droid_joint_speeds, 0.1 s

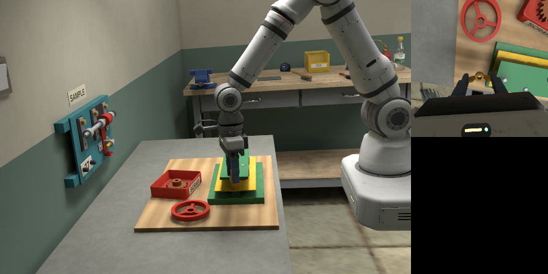R joints -13 22 119 0 38 -5, 495 99 126, 0 0 -100, 29 -96 0, 50. Torso joints 509. Base. Camera 389 1242 589, 15 -95 -29, -99 -13 -8

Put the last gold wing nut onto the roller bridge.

[0.35, -0.16, 0.05, 0.03, 0.09, -1.26, 0.64, 0.000, 0.000, 0.000, 0.00]
